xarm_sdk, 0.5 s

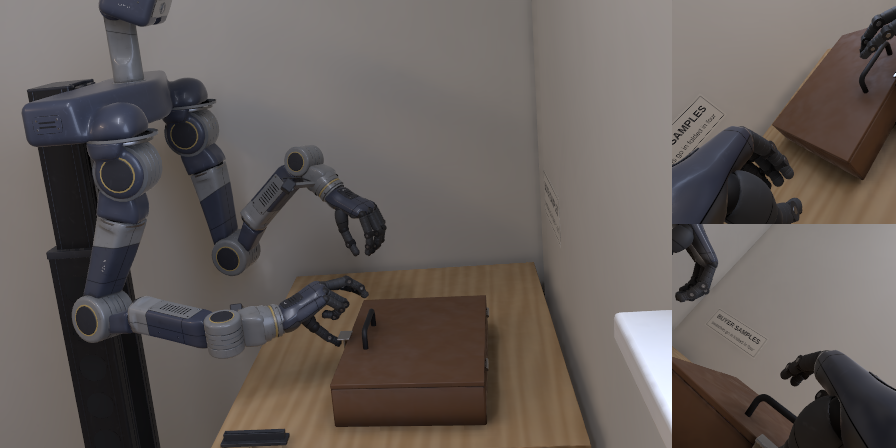R 455 -206 113, 73 38 -57, 51 26 82, 87, tips 15 -4 125, 24 98 125, 6 98 125, -10 40 66, -21 39 59. L 463 59 162, 14 -9 -99, -85 50 -17, 20, tips 15 -29 124, 21 -65 125, 4 -64 125, -12 -65 121, -27 -67 109. Base. Camera 684 -1733 696, -14 96 -25, 99 12 -10
right.set_servo_cartesian([454.9, -206.2, 113.1, 125.0, -0.2, 117.2])
right.set_gripper_position(767)
right.move_thumb(14.6, -3.5, 124.7)
right.move_index(24.1, 97.9, 125.4)
right.move_middle(6.4, 98.3, 125.4)
right.move_ring(-10.3, 40.0, 65.8)
right.move_little(-21.1, 39.2, 59.5)
left.set_servo_cartesian([462.7, 58.8, 162.4, -170.3, -0.2, -120.3])
left.set_gripper_position(181)
left.move_thumb(15.4, -29.0, 124.3)
left.move_index(20.8, -64.7, 125.2)
left.move_middle(4.4, -64.2, 125.0)
left.move_ring(-12.1, -64.9, 121.2)
left.move_little(-27.5, -67.0, 109.2)
base.move(0.0, 0.0, 0.0)

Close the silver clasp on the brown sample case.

right.set_servo_cartesian([393.6, -260.6, 147.9, 135.1, -0.8, 109.9])
right.set_gripper_position(778)
right.move_thumb(15.2, -4.9, 124.1)
right.move_index(24.0, 97.2, 125.4)
right.move_middle(6.3, 98.6, 124.9)
right.move_ring(-10.4, 39.9, 65.2)
right.move_little(-21.6, 39.1, 58.9)
left.set_servo_cartesian([461.8, 59.0, 162.9, -170.2, -0.1, -120.3])
left.set_gripper_position(183)
left.move_thumb(15.4, -28.2, 124.5)
left.move_index(20.6, -65.1, 125.2)
left.move_little(-27.4, -67.0, 109.2)
base.move(0.2, 0.2, 0.0)
